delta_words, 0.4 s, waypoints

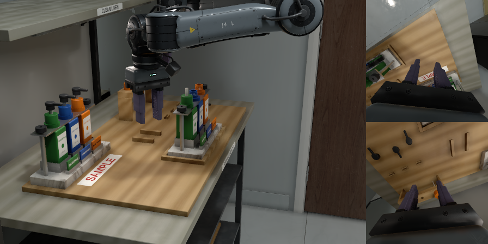R -76 368 1602, -19 98 -3, -44 -11 -89, 48. L -84 379 1091, 0 100 0, -82 0 -57, 37. Base. Camera 580, 0 34 94, 100 0 0

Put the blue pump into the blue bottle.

R left 23 down 6 away 69 tipaway 4 ccw 16 tipleft 14 L right 0 B500500500
